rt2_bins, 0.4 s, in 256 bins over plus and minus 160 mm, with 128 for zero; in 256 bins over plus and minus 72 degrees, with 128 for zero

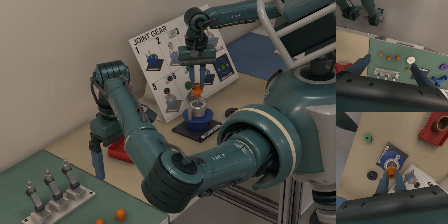R 485 -136 167, -1 0 -100, 70 72 0, 18. L 291 395 252, 0 0 -100, 0 100 0, 110. Base. Camera -476 1090 964, 58 -65 -50, -76 -65 -4

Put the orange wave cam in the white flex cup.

0 128 128 124 128 128 128 255 128 128 128 128 128 128 0 128 128 128
